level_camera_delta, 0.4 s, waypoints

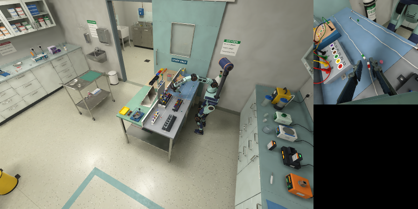R 377 1494 1896, 50 73 46, 63 5 -77, 28. Base. Camera 2427, -1 69 73, 100 2 0

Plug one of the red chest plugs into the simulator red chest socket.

R500516500501494492500 B500500500
